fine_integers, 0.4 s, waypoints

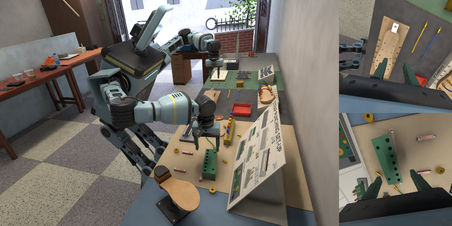R 564 -326 868, 1 1 -100, -100 -8 -1, 78. L 474 348 953, 0 1 -100, 99 13 0, 43. Base. Camera 732 -1025 1443, -37 80 -47, 93 36 -12
56430,-32592,86768,-23008,21194,-82,7767,47423,34838,95278,-20739,-23577,-118,4281,0,0,0

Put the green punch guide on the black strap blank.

57995,-35106,85497,-23117,21030,-124,7767,47439,34827,95283,-20769,-23569,-138,4281,-2,1,0
